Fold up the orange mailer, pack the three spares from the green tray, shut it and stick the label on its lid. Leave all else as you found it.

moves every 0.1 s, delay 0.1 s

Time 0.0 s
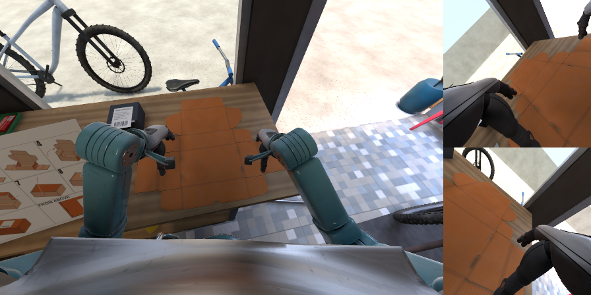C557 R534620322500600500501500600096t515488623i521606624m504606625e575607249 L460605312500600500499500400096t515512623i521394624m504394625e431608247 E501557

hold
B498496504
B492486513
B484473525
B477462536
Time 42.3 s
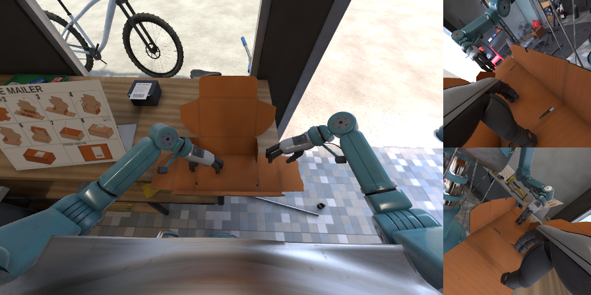C557 R559636321485599500401485500056t515511624i521582625m504582625e600595256 L485643317501600501400501501078t515501624i521408625m504407625e417599265 E501557

R529514445504500500500
R523511444504500500500
R513507445504500500500e513492440
R502503449504499500500e505492443
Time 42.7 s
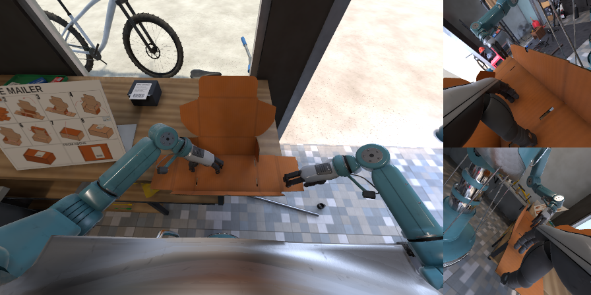C557 R569640298484599506401485499056t515511624i521582625m504582625e610593229 L485643317501600501400501501078t515501624i521408625m504407625e417599265 E501557

R486502459506499499500
R474502473508500499500
R471501496507500499500
R476500517504500499500
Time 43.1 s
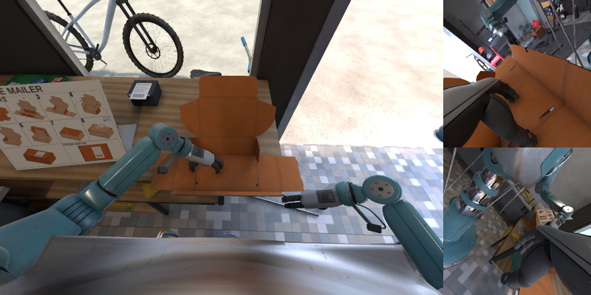C557 R561641287486598517401486497056t515511624i521582625m504582625e607593215 L485643317501600501400501501078t515501624i521408625m504407625e417599265 E501557

R485498532500500500500
R492495537496500500500
R490490536492500500500
R482487532491500500500m500501500
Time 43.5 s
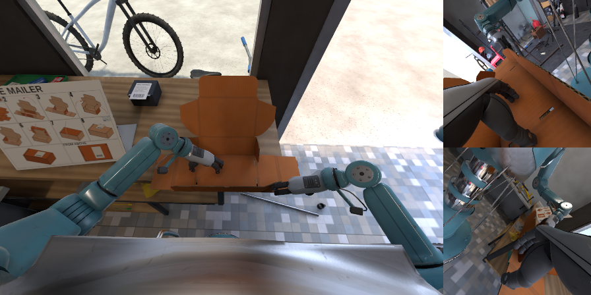C557 R555639300486598512401487497055t515511624i521582625m504581625e604597231 L485643317501600501400501501078t515501624i521408625m504407625e417599265 E501557

R474488526490500500500
R468491519490501500500e479509536
R464495508489501500500m500502500
R464498497490500501500
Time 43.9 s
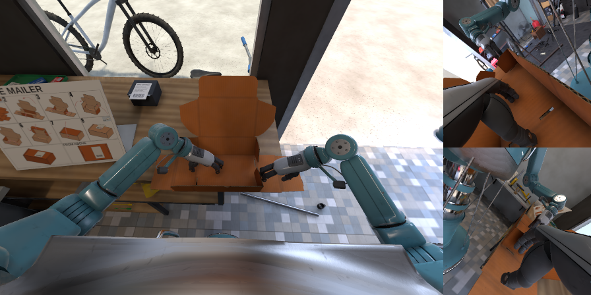C557 R543635307486599497401486500056t515511624i521582625m504582625e597600246 L485643317501600501400501501078t515501624i521408625m504407625e417599265 E501557

R469502489493500500500
R474505485496500500500
R480508485m500499500
R486509489499500500500i499502500
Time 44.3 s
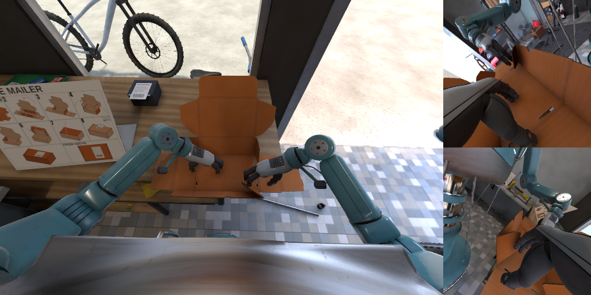C557 R532636301486599490401486501056t515511624i521581625m504583625e592603246 L485643317501600501400501501078t515501624i521408625m504407625e417599265 E501557

R493506494
Ri500502500
R500501500
hold
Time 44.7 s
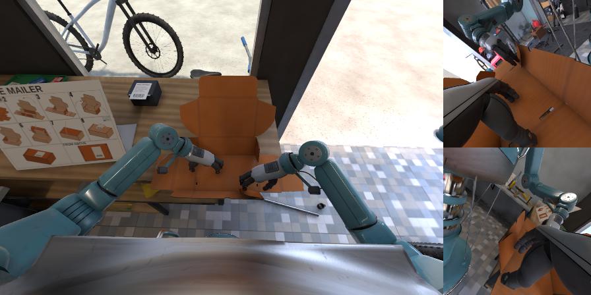C557 R530638299486599490401486501056t515511624i521582625m504582625e591603245 L485643317501600501400501501078t515501624i521408625m504407625e417599265 E501557

hold
R502499502
R511493509
R522488516502500500500
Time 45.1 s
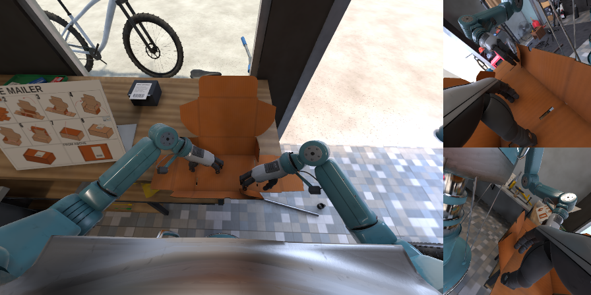C557 R531636300486599490401486501056t515511624i521583625m504582625e592603246 L485643317501600501400501501078t515501624i521408625m504407625e417599265 E501557

R530489515505500500500
R536493509508500500500e518492491
R545499500509501499500i500499500e522491478
R551504493510502498500
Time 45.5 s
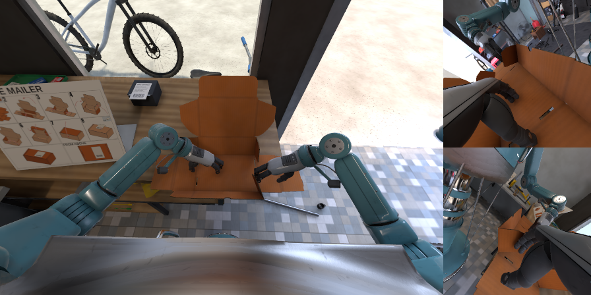C557 R547633305487599500401487500056t515511624i521583625m504582625e600599242 L485643317501600501400501501078t515501624i521408625m504407625e417599265 E501557

R546506490514504494500
R537506488519507490500
R531506486521508488500
R527506483520509487500e500489441
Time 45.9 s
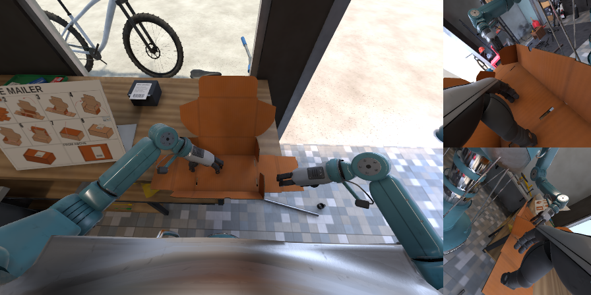C557 R564636301499597526400497507056t515511624i521582625m504582625e608594222 L485643317501600501400501501078t515501624i521408625m504407625e417599265 E501557

R521509477520510487500e487489435
R515513470519510487500e475487430
R510522470518510487500
R507532476516509488500
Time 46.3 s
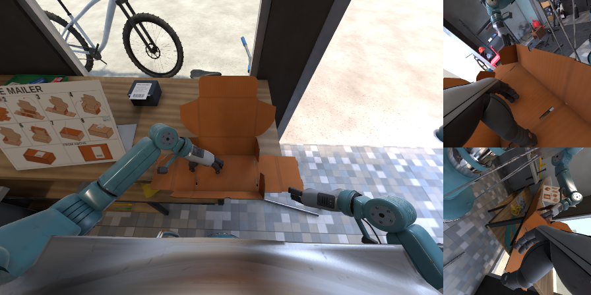C557 R573641291521584550403511522056t515511624i521582625m504582625e599589195 L485643317501600501400501501078t515501624i521408625m504407625e417599265 E501557

R504537492511506492500
R501535507507503495500
R500522519e490516514
R500508521
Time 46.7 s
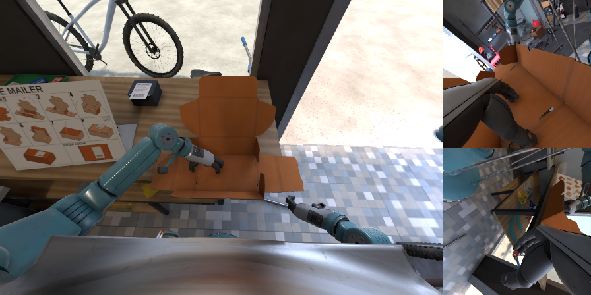C557 R574653292531575559406516530056t515511624i521582625m504582625e591591191 L485643317501600501400501501078t515501625i521408625m504407625e417599265 E501557

R500501515
hold
hold
hold
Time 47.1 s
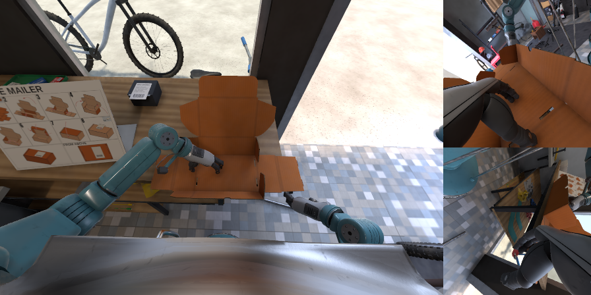C557 R574654295531575558406516530056t515511624i521582625m504582625e590594195 L485643317501600501400501501078t515501625i521408625m504407625e417599265 E501557

hold
R499487502501499501500
R499474504502498502500
R498468504503498503500e508494496
R497467503502498504500
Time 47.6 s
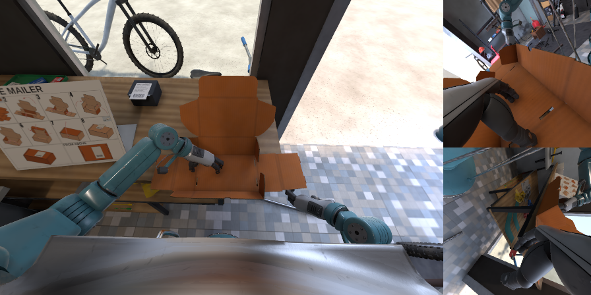C557 R573645296528574561405513528056t515511624i521582625m505582625e593591194 L485643317501600501400501500078t515501625i521408625m504407625e417599265 E501557

R495467504500495506500
R492468505498491509500m499501500
R489471507495488512500
R487473509493487513500m498501500e532492528
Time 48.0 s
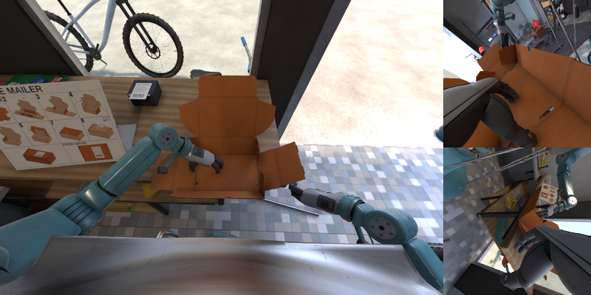C557 R570632297512578561401503516056t515511624i521582625m505582625e605587198 L485643317501600501400501500078t515501625i521408625m504407625e417599265 E501557

R486476511492488513500e525496532
R484480513491489513500
R483483516490490513500
R482485519489491513500m499501499
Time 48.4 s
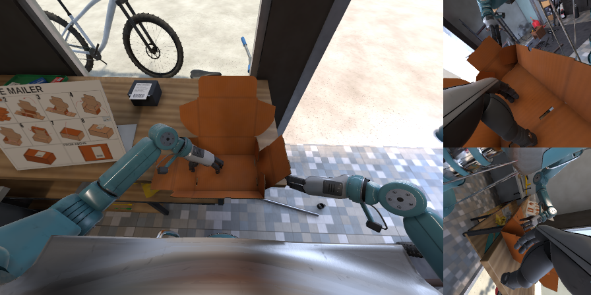C557 R562623302487585550401485500056t515511624i521582625m503582625e613586213 L485643317501600501400501500078t515501625i521408625m504407625e417599265 E501557

R481487520487492511500
R482488520485493508500
R483488520483493506500m501501500
R483489520483494504500
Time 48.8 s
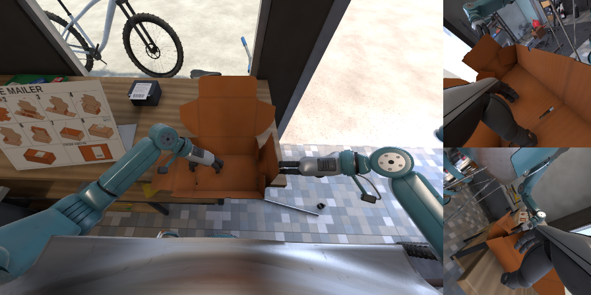C557 R554618309472591529404472494056t515511624i521582625m503583625e614589234 L485643317501600501400501500078t515501625i521408625m504407625e417599265 E501557

R479490520482496501500
R477491518483499499500m500500501
R484495512489500499500m500500501
R494498505
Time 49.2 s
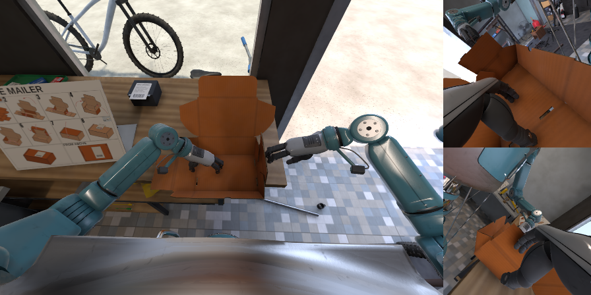C557 R546615314471595507404471497056t515511624i521582625m504582625e610590252 L485643317501600501400501500078t515501625i521408625m504407625e417599265 E501557

hold
hold
hold
R502483497500504498500t500494500i500505500m500507500
R504463494499509496500t500489500i500511500m500514499
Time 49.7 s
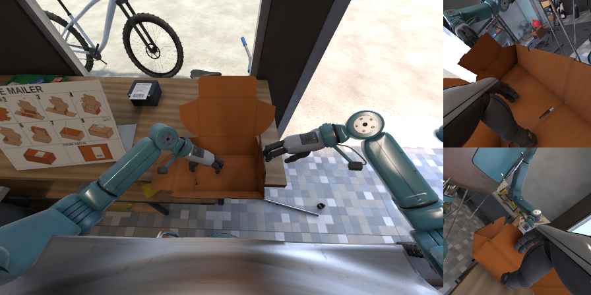C557 R546614314471595506404471498056t515511624i521582625m504582626e611589252 L485643317501600501400501500078t515501625i521408625m504407625e417599265 E501557

R499452497495515494500m500515499
R493451504490520492500m500511499
R489450507487523492500m500501500
R489450507487524492500m500497501e494482542
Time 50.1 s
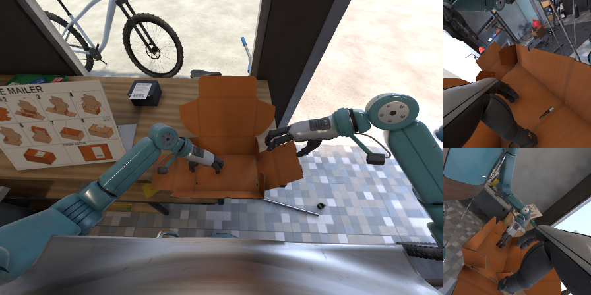C557 R545594314483598503404482523079t515501624i521593625m504598625e614581260 L485643317501600501400501500078t515501625i521408625m504407625e417599265 E501557

R489450507487524492500m500496501
R490455508488524493500
R494477507491525495500
R500506506495527498500
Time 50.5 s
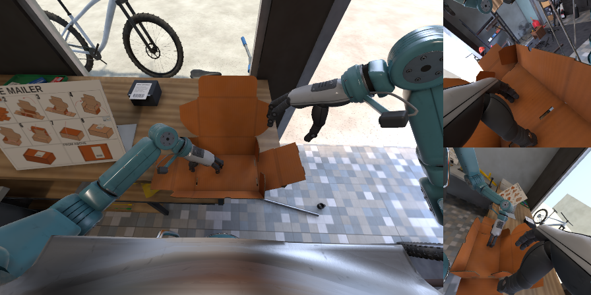C557 R541574316493599491417499556078t515500624i521593625m504594626e610572277 L485643317501600501400501500078t515501625i521408625m504407625e417599265 E501557

R506536505500527500500
R510556505504527502500
R512565504506527502500e508531444
R512567503507527502500e501531443
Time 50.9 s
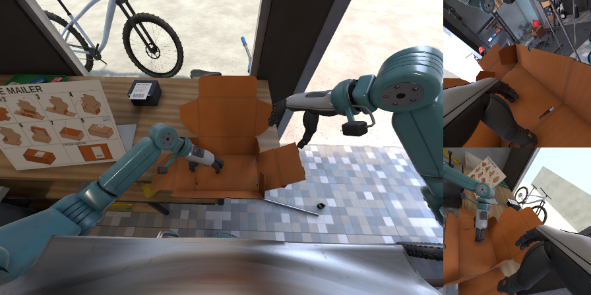C557 R544591318489599495446498584078t515500624i521593625m504594626e613582261 L485643317501600501400501500078t515501625i521408625m504407625e417599265 E501557

R510567502508526502500e494530444
R506564499508522502500e488527446
R492545485509505503500
R478523470511487503500
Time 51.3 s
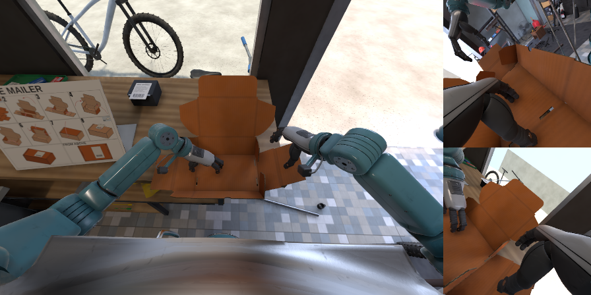C557 R547617318486599509476487596078t515500624i521593625m504594626e611591239 L485643317501600501400501500078t515501625i521408625m504407625e417599265 E501557

R471509464512477503500
R470503464511475503500
R469501464510474503500
R469500465510474503500
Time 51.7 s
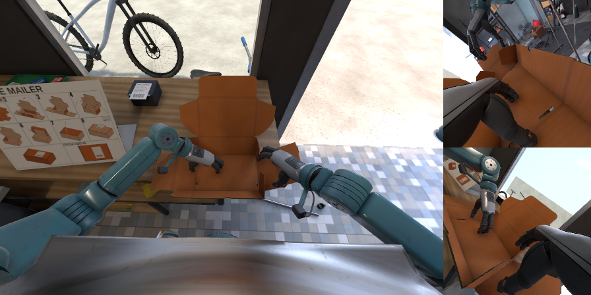C557 R534620303477595520448471580078t515500624i521593625m504594626e616587230 L485643317501600501400501500078t515501625i521408625m504407625e417599265 E501557

R470501465510474504500
R472503468510476503500
R479515479507482502500
R487528491503490501500
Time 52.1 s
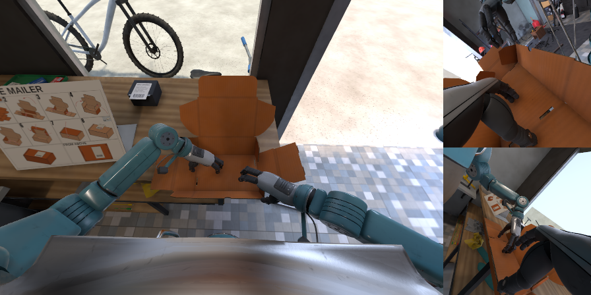C557 R522621289465591524426458552078t515500624i521593625m504594626e620583231 L485643317501600501400501500078t515501625i521408625m504407625e417599265 E501557

R494529500501496501500
R498521504
R500511504
hold
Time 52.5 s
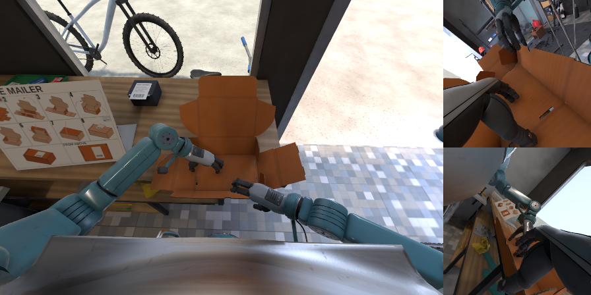C557 R519631289463590523423456547078t515500624i521593625m504594626e618585232 L485643317501600501400501500078t515501625i521408625m504407625e417599265 E501557

hold
hold
R497495509499503498500
R494489517497508496500
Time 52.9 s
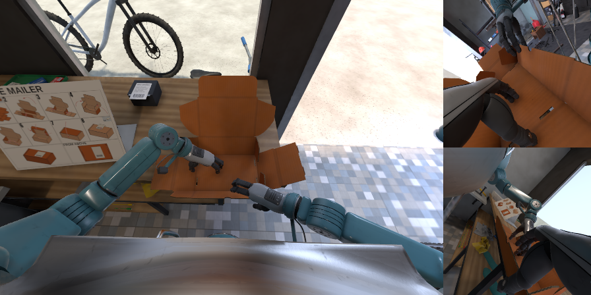C557 R519631290464590523424457548078t515500624i521593625m504594626e617586232 L485643317501600501400501500078t515501625i521408625m504407625e417599265 E501557

R491489522495514494500
R489493522493518492500
R489499521491521491500
R489503519489523491500
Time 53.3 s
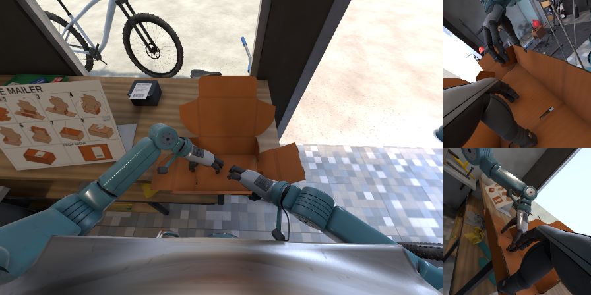C557 R515628298479596521434470569079t515500624i521593625m504594626e601599231 L485643317501600501400501500078t515501625i521408625m504407625e417599265 E501557

R489508516488523491500
R490512514488522491500
R491518510487521492500e452514509
R491523506488518494500e462509507
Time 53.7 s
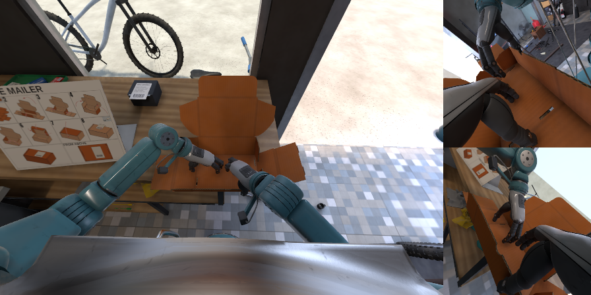C557 R512633303496600507458492591079t515500624i521593625m504594626e578609234 L485643317501600501400501500078t515501625i521408625m504407625e417599265 E501557

R493525503491514496500t499501500e478504506
R496524502495510498500t499502500e493501507
R499519500e501500503
R500514498500501500500e504500497
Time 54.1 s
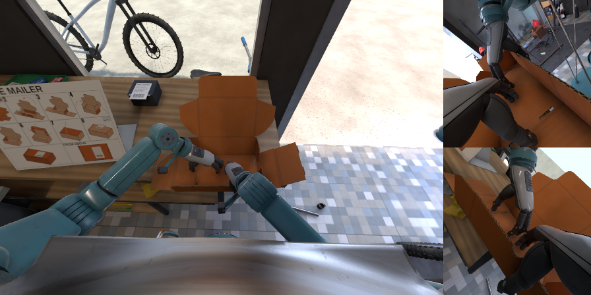C557 R510642304500600499473501596078t515501624i521593625m504594626e572609236 L485643317501600501400501500078t515501625i521408625m504407625e417599265 E501557

R500510497501500500500
R500512496
R501512496
R501511497t500500501m501498501
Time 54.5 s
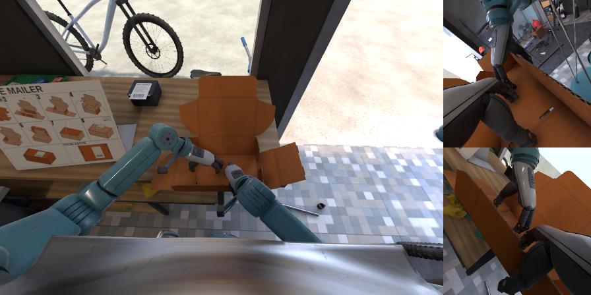C557 R510643303499600503473497596078t515501624i521594625m503595624e573609234 L485643318501600501400501500078t515501625i521408625m504407625e417599265 E501557

hold
Rt501500500
Rt501500500m501497502
Rt501501500i500497500m501497501 L497503499
Rt500504500i500495500 L497492499
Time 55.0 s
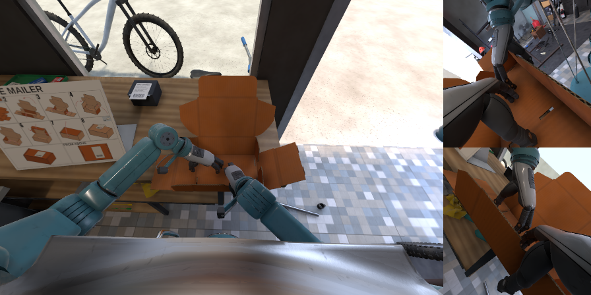C557 R510643303499600504473496596078t515501625i521593625m503595624e573609234 L485643317500600501400500500078t515500625i521408625m503406625e417599265 E501557

Rt500503500 L486487502499494499500
Rm501497501 L466490507501483496500t501500500i500499500e477499479
Rt500499500i500497501 L450498509501475495500t500496500i500506500m500505500e469499466
L444501511500473494500t500491500i500505500m500511500e469497463
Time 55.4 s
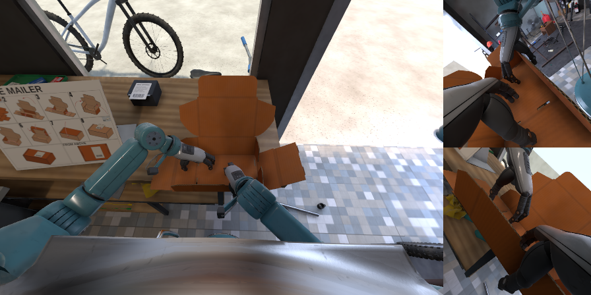C557 R510643303499600503473496596075t515503625i521593625m503594624e573609233 L473639319504600502402504479075t515498625i521408625m504408625e408599257 E501557

Rt500498500i500498501m501498502 L445502512500473494500t500490500i500505500m500506500
Rt500498500m501498501 L445503511501473494500t500497500i500505500m500505500
Ri500498500 L451502517501475494500t500498500i500505500m500503500
L461502529499480495500i500502500m500502500
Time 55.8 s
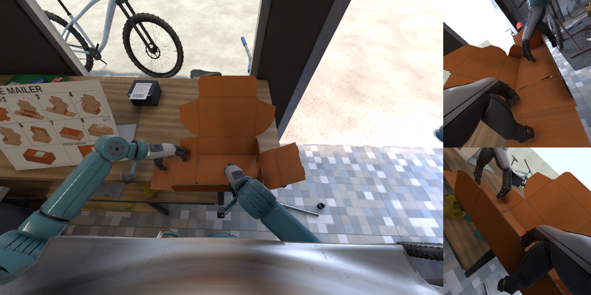C557 R510643303499600504474496596077t515501625i521593625m503594624e573609234 L450640324512599506418514444060t515491625i521416625m504416626e399596244 E501557

L476501541497488496500t500491499i500505500m500503499
L491501549496496496500t500498500i500501500m500501500
L505501544495506497500t500496500i500505500m500502500
Rt500499500 L517501529494518498500t500503500i500499500m500499500
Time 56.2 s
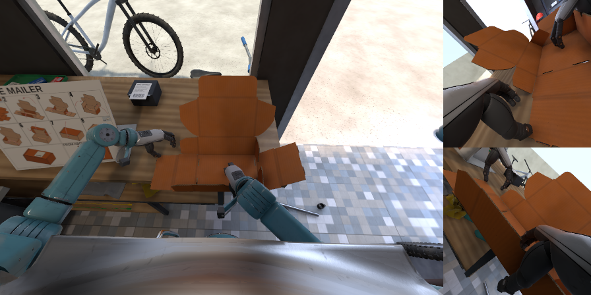C557 R510643303499600504473496596078t515501625i521593625m503594624e573609233 L445640342518598501423515438053t515487625i521419625m504418625e403595259 E501557

L522500511494524498500
L522500497495525498500
L516500485497522499500
L506499475501519501500
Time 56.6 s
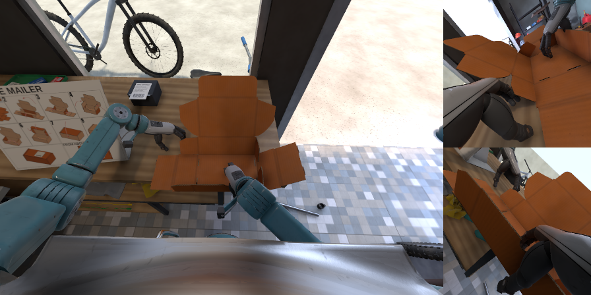C557 R510643303499600503473496596078t515500625i521593625m504594624e573609233 L453640342519597488407514466056t515489624i521418625m504417625e410591273 E501557

L504495470505519502500
L511488471507520501500
L522483476509517501500
Rt500501500 L530485481510511501500
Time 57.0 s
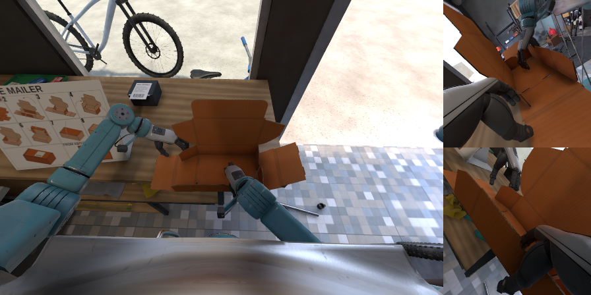C557 R510643303499600504474496596078t515500625i521593625m503594624e573609233 L458636330513599494401513493056t515489624i521418625m504418625e406592268 E501557

L538490488511505499500i501499500
L543494496511502499500
L539501503509501500500
Rt500499500 L531508510506500500500m500498500
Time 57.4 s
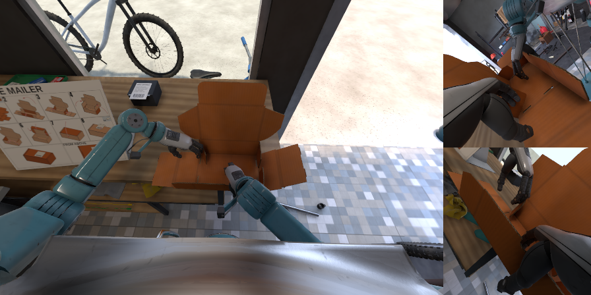C557 R510643303499600504474496596078t515501625i521594625m504594624e573609233 L473634328513599507401513500056t515489624i521418625m504419625e410596266 E501557

L523510514
L516510514502500500500m500498501
L510508511
Rt500501500
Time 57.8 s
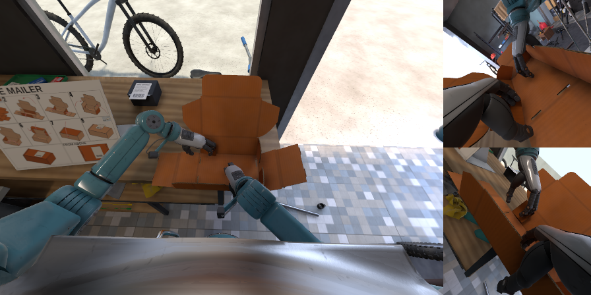C557 R510643303499600504474496596079t515500625i521593625m504594624e573609233 L481637333513599511401513501056t515489624i521418625m504417626e417597270 E501557

hold
Lm500499500
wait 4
Rt500499500 L499502501
Lm500500499
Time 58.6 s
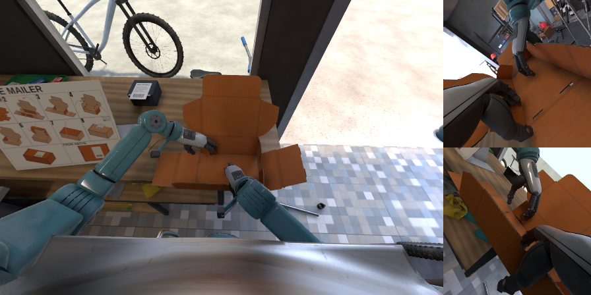C557 R510643303499600504474496596078t515501625i521593625m504594624e573609233 L481637334513598511401513501057t515489624i521418625m504417626e417597270 E501557

hold
hold
L489493491499500500500m500501500
Rt500501500 L477487483497500500500
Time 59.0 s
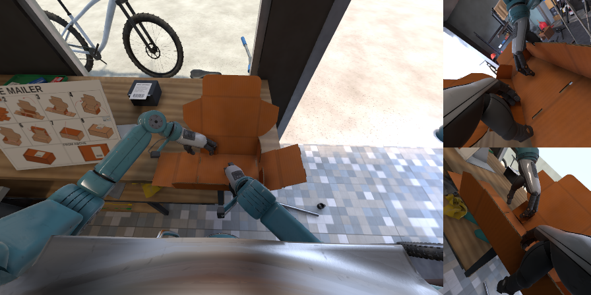C557 R510643303499600504474496596079t515500625i521593625m504594624e573609233 L481637333513599511401513501057t515489624i521418625m504417625e415596269 E501557

L467488485495500500500m499501501
L462494491492500500500
L453501496492500500500e480492493
L447507494494500500500
